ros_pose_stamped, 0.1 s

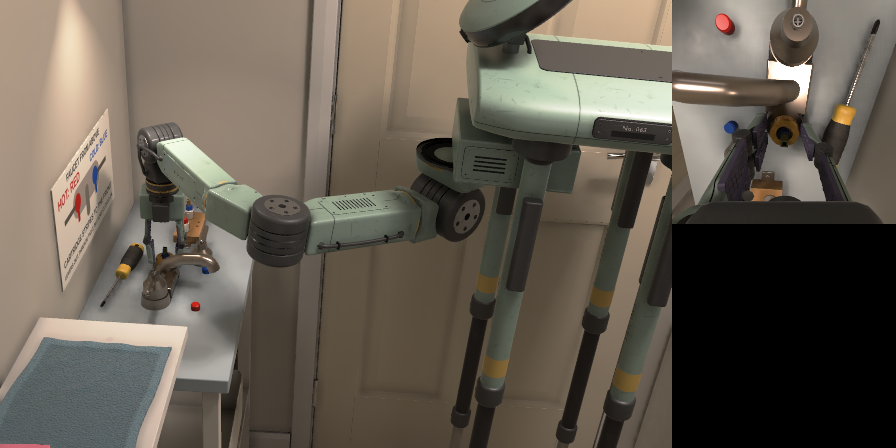R 767 -17 47, 0 0 -100, 99 17 0, 43. Camera 331 1394 954, 6 -87 -49, -99 -10 6
pose: {position: {x: 0.7675, y: -0.0168, z: 0.0470}, orientation: {x: -0.644, y: -0.765, z: 0.000, w: 0.000}}
gripper: {position: 0.0427}

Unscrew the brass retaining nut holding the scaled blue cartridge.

pose: {position: {x: 0.7675, y: -0.0168, z: 0.0470}, orientation: {x: -0.800, y: -0.601, z: 0.000, w: 0.000}}
